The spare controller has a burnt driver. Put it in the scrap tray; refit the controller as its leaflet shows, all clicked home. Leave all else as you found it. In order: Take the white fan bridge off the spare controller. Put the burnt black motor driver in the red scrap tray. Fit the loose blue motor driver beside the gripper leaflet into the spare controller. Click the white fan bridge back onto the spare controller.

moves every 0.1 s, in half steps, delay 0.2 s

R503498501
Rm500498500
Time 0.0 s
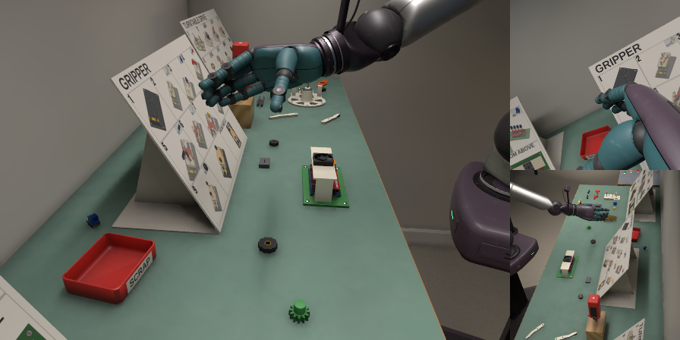C528 R495540380448541425417496556096t515488623i521606624m504606625r487607622l472604602e622480411

Ri498500500m500481499r500489501l500498501
Ri496500500m500456485r500458494l502476507
Ri495500500m502444462r502436467l506446496
Rm502458456r503448447l507438468
Ri498500500m502481468r502475456l504461454
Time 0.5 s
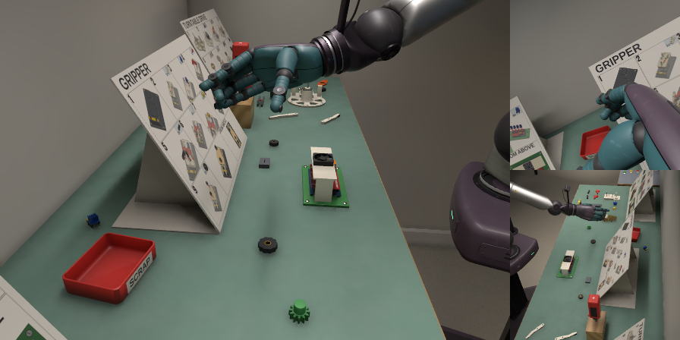C528 R495540379448541425417496556087t515488623i518605624m504573618r487579620l473590608e622480411

Rl502488462
Rm500499494
Rt500501500i499499500m500500495r500501495l501501494
R515508521498498501500t500511501i499489501
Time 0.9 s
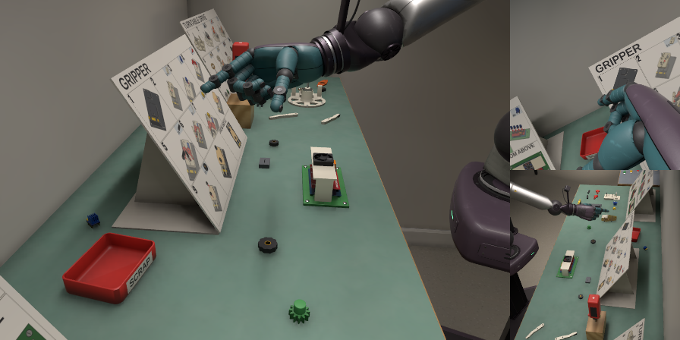C528 R495540380448541425417496556072t515488623i516605624m506543579r490539571l478539563e622480411

R535520552t500514501l500500499
R554534585496494502500t500515501i500485501
R567540601495490503500t499513500i500487500
R570546608495486503500t500503500i501497500
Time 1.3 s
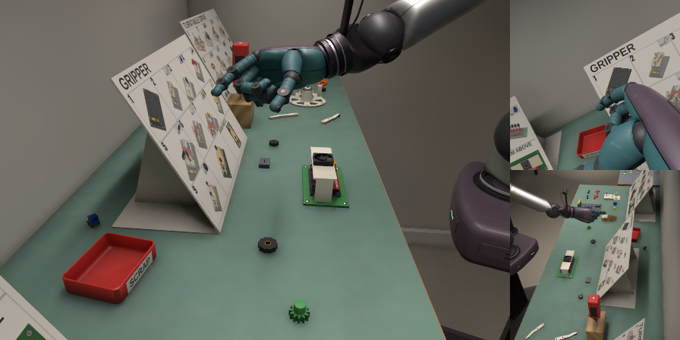C528 R498542385448540424417496555055t515499624i515595625m506543574r490540567l479539559e623480411

R573546609497484499500t500513500i501489500m500500499r500500498l500500499
R573546609503482496500t500505500i500495500m501500500r500500499l501500500
R573546609508480494500t500504500m500500501
R573544609515478490500t500506499i500493499m500500501
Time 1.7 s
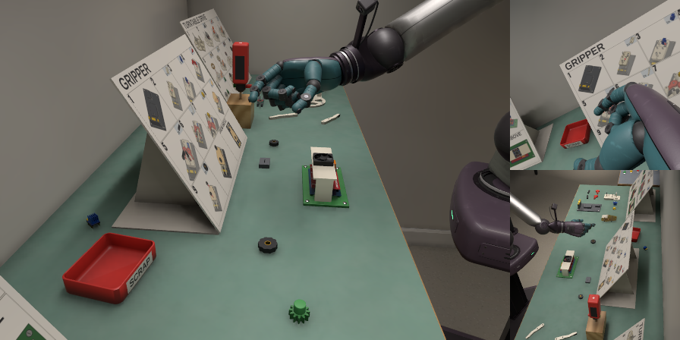C528 R510550403454538420413496549038t515511625i516583625m506543574r490540566l479539559e625480412

R571544610521474487500t500500499i500501500r500500501
R569540606527472486500t500499500
R566540604533470486500
R560536597537470488500i500501500
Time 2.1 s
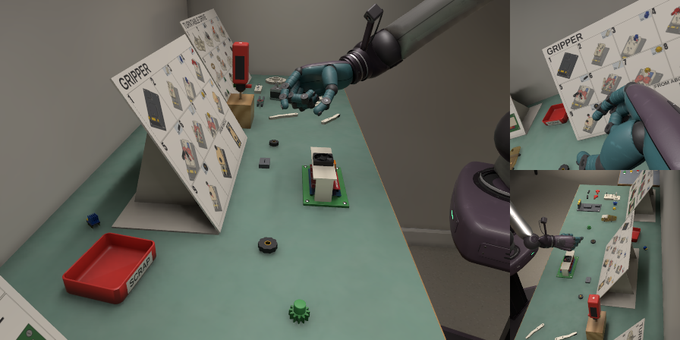C528 R523558421467547418407498536031t515515624i515578625m506543575r490540566l479539559e619480413

R558534592537470488500
R550530582536472491500
R545526571530474494500
R532518551522480495500
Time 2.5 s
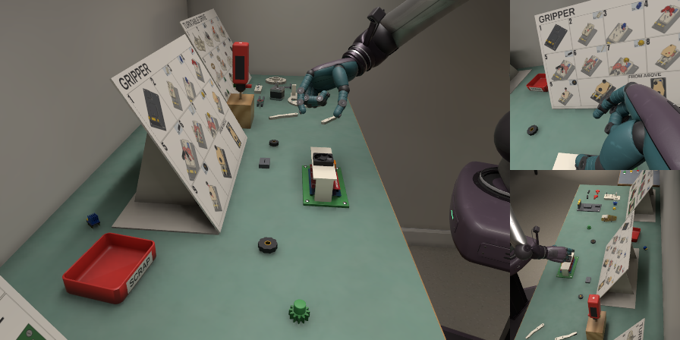C528 R534565438485565426402499520035t515512624i515581625m506543575r490540566l479539560e611481416

R518510527
hold
hold
hold
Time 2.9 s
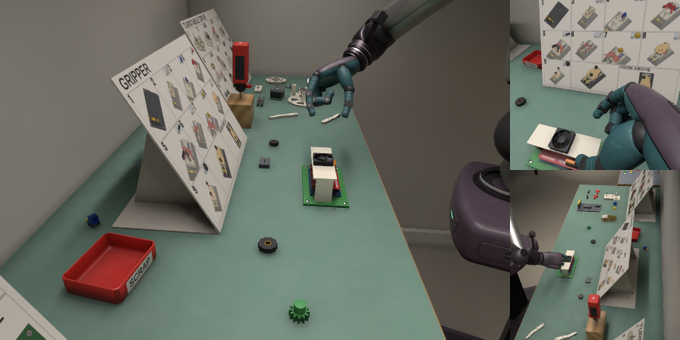C528 R539569447494574433400500509035t515512624i515581625m506543575r490540566l479539560e606482419

R503498501
hold
R495508480
R484524450
R478544421
R481560409
R488566423
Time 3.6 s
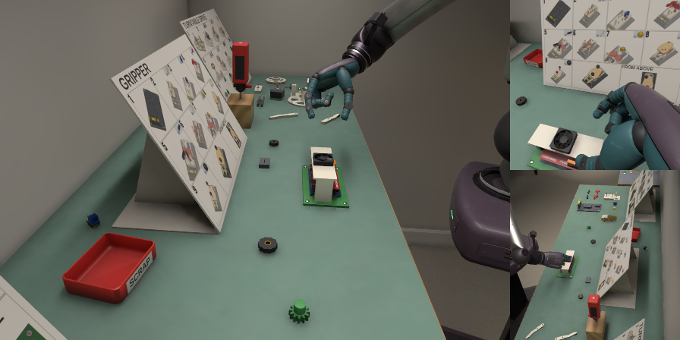C528 R538570444494574433400500509035t515512624i515581625m506543575r490540566l479539560e607482418

R496562448
R501550475
R502538490
R502524499
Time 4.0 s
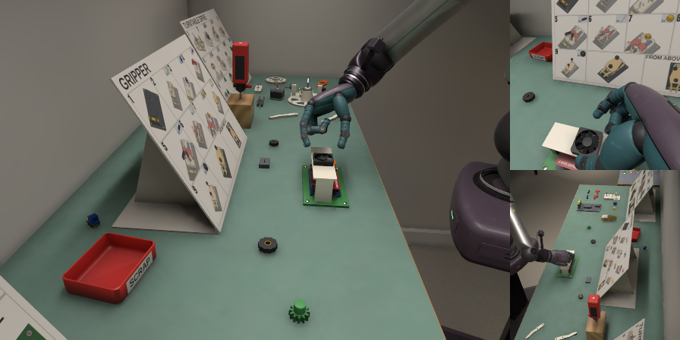C528 R535581430494574433400500509035t515512624i515581625m506543575r490540566l479539560e605482417

hold
hold
Rt500502500i500499500
Rt500506500i500495500
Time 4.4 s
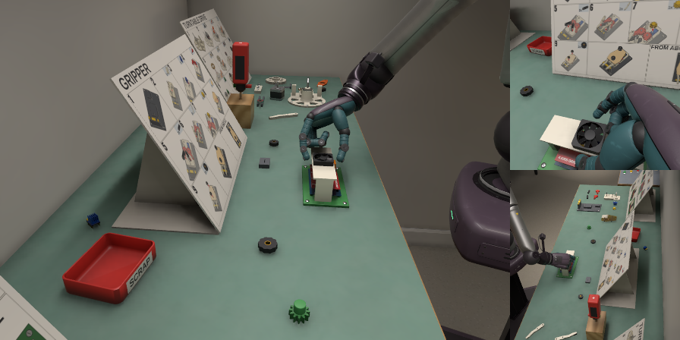C528 R535586429494574433400500509035t515512624i515581625m506543575r490540566l479539560e601483419

hold
Ri500495500
Rt500504500i500495500
Ri500495500
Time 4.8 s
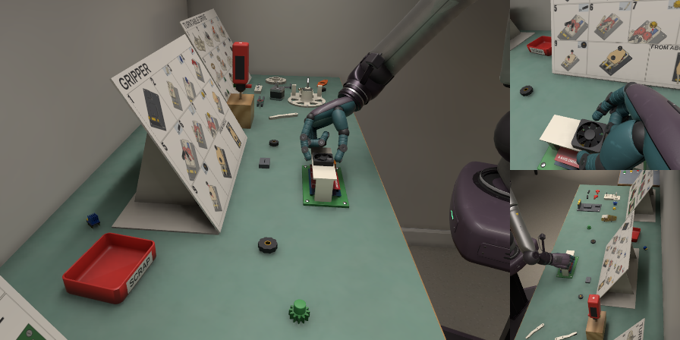C528 R535586429494574433400500509028t515517624i515576625m506543575r490540566l479539560e601483419

Rt500504500i500495500
Rt500504500i500498500
Ri500497499r500500499
Rt501509498i501491498m500500497r500500498l500500498
Rt501514497i502485497r500500497
Rt501515497i502485497m500500497r500500497l500500497
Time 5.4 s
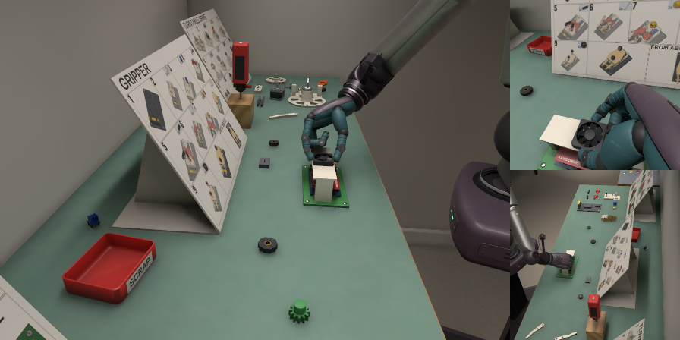C528 R535586429494574433400500509022t515521624i515572625m506543573r490540565l479539559e601483419

Rt501516497i502484497m500500497r500500497
Rm500500497r500500497l501501497
Ri501484496m500500497r500500497
Rm500500497r500500497l501501498
Rm500500497r500501497l500500498
hold
Rm500500497r500501498l500500498
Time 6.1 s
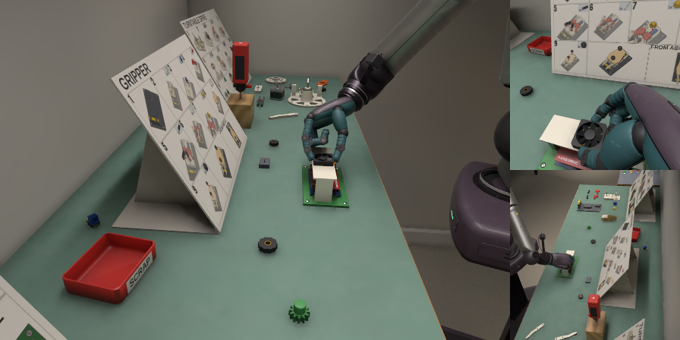C528 R535586429494574433400500509021t515521624i515571625m506544567r490540560l479540554e601483419

R504498500
hold
Rm500501498r500501499l500501499
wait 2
R503496501m500501500r499501499l500501499
R503494501
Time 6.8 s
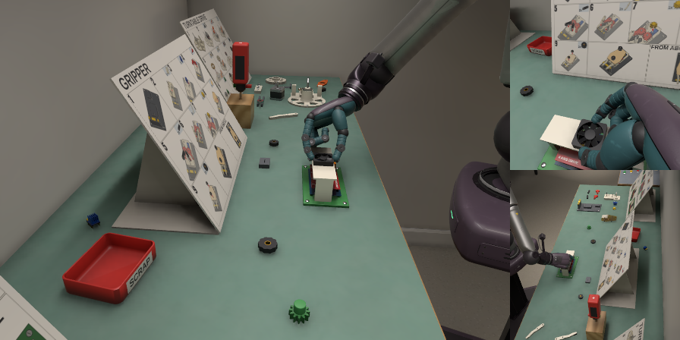C528 R535586429494574433400500509021t515522624i515571625m506545563r490542557l478541551e601483419

R503492501
R503490501
R503488501
R503488501
R503486501
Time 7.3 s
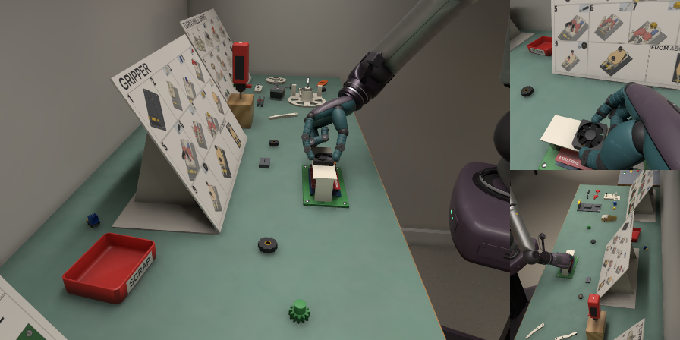C528 R535585429494574433400500509022t514522624i514571625m506545563r490542556l478542551e602483418

R503482501
R503474501
R503468501
R503474501
